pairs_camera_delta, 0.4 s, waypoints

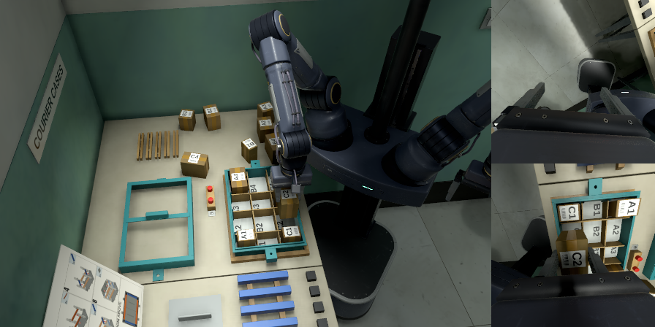R 128 99 1231, 0 67 75, -99 8 -8, 53. L 568 105 1018, 1 67 74, -84 -40 37, 110. Base. Camera 1135, 0 -67 -74

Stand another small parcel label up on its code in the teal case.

R: position x=+3 y=+19 z=+15 rotation rx=-0.4 ry=+0.1 rz=+0.1 grip=-4 | L: position x=+0 y=-1 z=+0 | base forward=+0 left=+0 turn_left=+0.0
